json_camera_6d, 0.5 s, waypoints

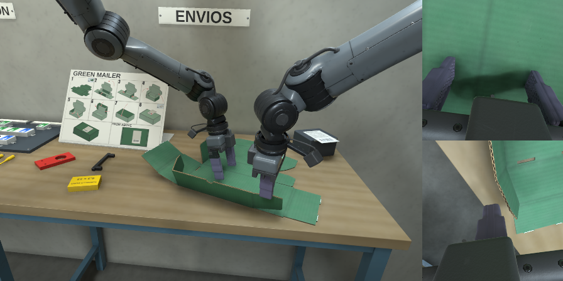R 128 119 622, 3 85 53, 43 -49 76, 0. L 47 92 872, 20 94 27, -44 33 -84, 94. Base. Camera 435, 3 -92 -38
{"right": {"position": [0.128, 0.119, 0.622], "rotation": [-0.901, -0.209, 0.380, 0.432, -0.490, 0.757], "gripper": 0.000}, "left": {"position": [0.047, 0.092, 0.872], "rotation": [0.877, -0.048, -0.477, -0.437, 0.331, -0.836], "gripper": 0.094}, "base": [0.000, 0.000, 0.000]}

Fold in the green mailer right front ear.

{"right": {"position": [0.154, 0.147, 0.653], "rotation": [-0.787, -0.292, 0.543, 0.615, -0.439, 0.655], "gripper": 0.000}, "left": {"position": [0.046, 0.100, 0.876], "rotation": [0.879, -0.053, -0.475, -0.432, 0.335, -0.837], "gripper": 0.094}, "base": [0.000, 0.000, 0.000]}
